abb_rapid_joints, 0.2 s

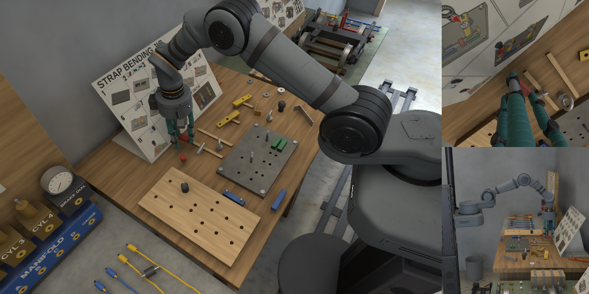R joints -21 31 59 76 -13 52 -15, 653 -22 45, 0 1 -100, -17 -99 0, 44. Torso joints 864. Base. Camera 298 487 741, 25 -58 -77, -93 -37 -2
MoveAbsJ [-20.7,30.8,58.7,76.5,-13.4,52.4,-14.7], vmax, fine, tool0;
g_MoveTo 44.4;
Set_torso [864.5];
Set_base [0.0,0.0,0.0];

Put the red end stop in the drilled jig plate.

MoveAbsJ [-21.1,31.5,54.2,79.7,-14.1,54.2,-15.5], vmax, fine, tool0;
g_MoveTo 35.0;
Set_base [0.0,-0.1,0.0];
